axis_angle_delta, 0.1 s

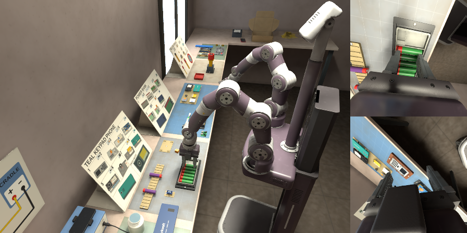R 402 -376 944, 35 -19 -92, -82 41 -40, 94. L 382 241 845, -1 -1 -100, -97 -24 1, 45. Base. Camera -9 1114 1795, 39 -73 -56, -89 -46 -2

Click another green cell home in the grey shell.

right position: -0.1 0.0 0.1; rotation: -0.31 -0.94 -0.13 0.1
left position: -0.4 1.0 -1.4; rotation: 0.92 0.36 -0.15 0.1
base: 0.0 0.0 0.0
